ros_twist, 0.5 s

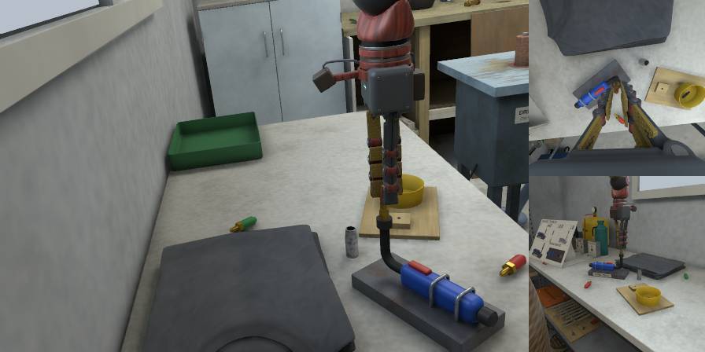R 679 -64 947, 0 0 -100, -47 -88 0, 16. Camera 1091 444 1264, -37 -84 -40, -89 45 -12

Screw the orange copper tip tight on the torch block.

twist: {linear: {x: 0.000, y: 0.000, z: 0.000}, angular: {x: 0.00, y: 0.00, z: 0.02}}
gripper: {position: 0.000}
